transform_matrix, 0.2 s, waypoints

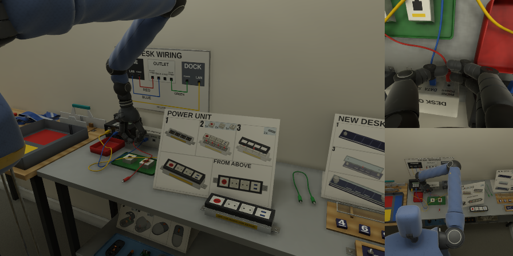R 761 -3 39, 4 -12 -99, 5 99 -12, 0, tips 0 -13 159, 15 4 160, -15 13 161. Base. Camera -187 -763 593, 83 40 -38, 43 -90 0
matrix: -0.998 0.052 0.035 0.761 0.048 0.991 -0.122 -0.003 -0.042 -0.120 -0.992 0.039; gripper: 0.000; thumb: 0.000 -0.013 0.159; index: 0.015 0.004 0.160; middle: -0.015 0.013 0.161
base: 0.000 0.000 0.000

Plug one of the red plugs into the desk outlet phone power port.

matrix: -0.998 0.052 0.037 0.764 0.048 0.992 -0.113 -0.002 -0.043 -0.111 -0.993 0.038; thumb: 0.000 -0.004 0.154; index: 0.015 -0.003 0.156; middle: -0.015 0.005 0.157
